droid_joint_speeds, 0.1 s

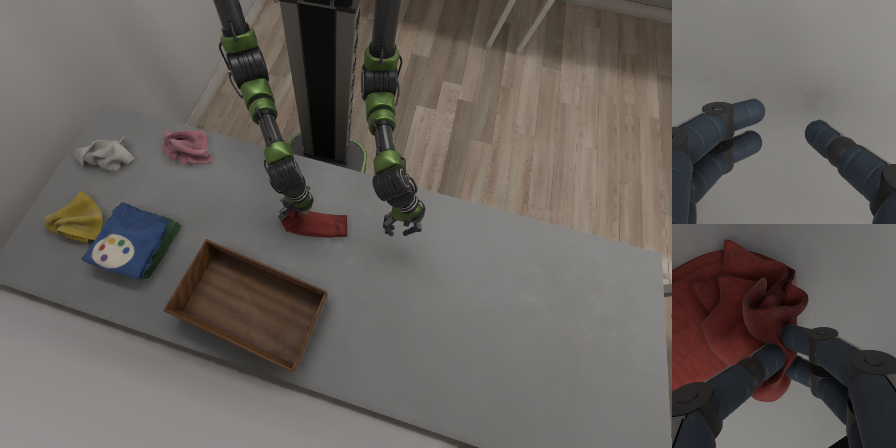R joints -33 19 70 12 -72 143, 495 43 856, -12 -32 -94, -35 -87 34, 0, tips 0 -7 146, 12 6 147, -12 7 148. L joints 15 5 94 -36 -81 -100, 519 401 906, 18 -1 -98, -3 100 -1, 26, tips 0 22 146, 12 -21 147, -12 -21 147. Torso joints 738. Base. Camera 870 273 1835, -33 -7 -94, -23 97 1

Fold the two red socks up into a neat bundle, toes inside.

[-0.01, 0.04, -0.05, -0.02, -0.03, -0.02, 1.00, 0.000, 0.000, 0.000, 0.000, 0.000, 0.000, 0.000, 0.000, 0.000, 0.00, 0.00, 0.01, 0.00, 0.00, 0.00, 0.79, 0.000, 0.000, 0.000, 0.000, 0.000, 0.000, 0.000, 0.000, 0.000, 0.000, 0.000, 0.000, 0.00]
